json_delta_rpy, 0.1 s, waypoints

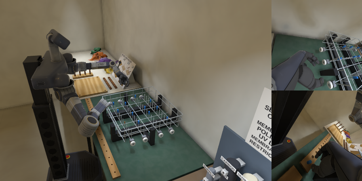R 256 -68 59, 5 12 -99, -46 88 9, 10, tips 15 29 124, 15 65 125, 7 43 74, -10 40 66, -21 39 60. L 537 251 172, -16 -87 -47, -90 -6 43, 46, tips 14 -16 124, 23 -77 125, 6 -78 125, -10 -40 66, -22 -39 59. Base. Camera 264 -1349 986, 21 85 -48, 97 -23 0

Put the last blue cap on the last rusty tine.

{"right": {"position": {"x": -4.9, "y": 1.2, "z": -20.0}, "thumb": {"thumb_x": 0.1, "thumb_y": 0.0, "thumb_z": 0.0}, "index": {"index_x": -0.2, "index_y": 0.2, "index_z": -0.1}, "middle": {"middle_x": -0.2, "middle_y": 0.1, "middle_z": -0.4}, "ring": {"ring_x": 0.0, "ring_y": 0.0, "ring_z": 0.1}, "little": {"little_x": 0.2, "little_y": 0.0, "little_z": 0.1}}, "left": {"position": {"x": -0.5, "y": 0.1, "z": -1.0}, "rotation": {"roll": -0.4, "pitch": 0.2, "yaw": 0.1}, "grip": 0.49, "thumb": {"thumb_x": 0.0, "thumb_y": 0.3, "thumb_z": 0.0}, "index": {"index_x": 0.0, "index_y": -0.1, "index_z": 0.0}, "middle": {"middle_x": 0.0, "middle_y": -0.1, "middle_z": 0.0}, "ring": {"ring_x": 0.0, "ring_y": 0.0, "ring_z": 0.2}, "little": {"little_x": 0.2, "little_y": 0.0, "little_z": 0.0}}, "base": {"forward": 0.0, "left": -0.2, "turn_left": 0.0}}
